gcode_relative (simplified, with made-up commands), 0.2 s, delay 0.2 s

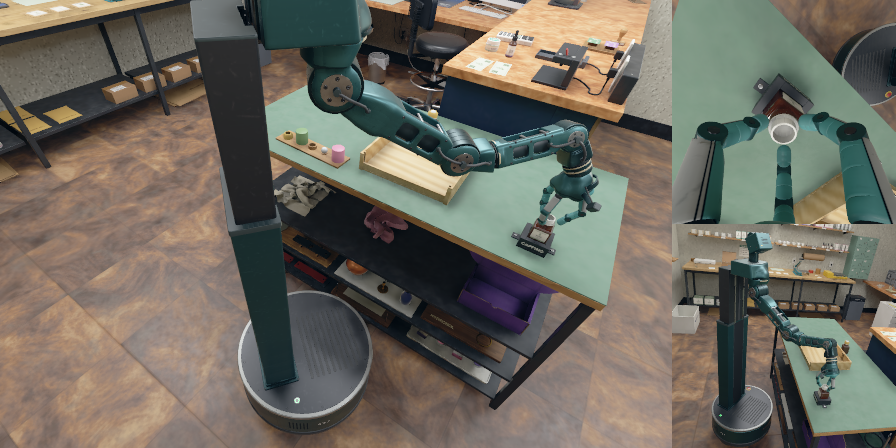R 667 -162 111, -3 3 -100, -72 69 4, 42, tips 0 -29 152, 25 14 152, -25 15 152. Base. Camera -137 -664 764, 24 67 -70, 95 -30 4

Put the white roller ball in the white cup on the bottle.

G91 G1 X-23.0 Y29.5 Z16.4 A0.0 B-0.1 C3.4 S21.3
M100 (thumb) 0.0 5.4 -1.7
M100 (index) -6.0 -3.9 -2.5
M100 (middle) 6.6 -3.9 -2.5
